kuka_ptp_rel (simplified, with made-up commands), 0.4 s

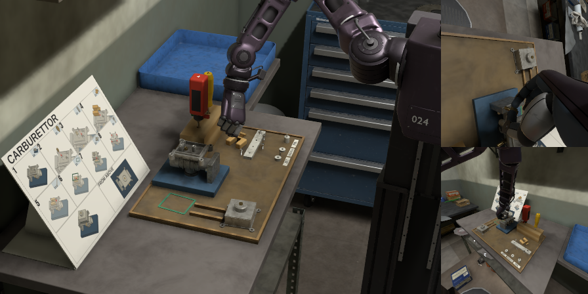R joints 57 140 -113 117 127 -23 -104, 54 -510 1044, -9 -44 -89, 75 57 -35, 1, tips 15 29 90, 15 46 92, 6 37 57, -8 35 51, -18 34 46. Torso joints 819. Base. Camera 1548 127 2002, -78 -34 -53, -41 91 1

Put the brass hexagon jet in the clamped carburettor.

PTP_REL {A1 0.80, A2 -0.60, A3 -4.18, A4 2.05, A5 -0.92, A6 18.96, A7 5.81}
GRIP(0.0)
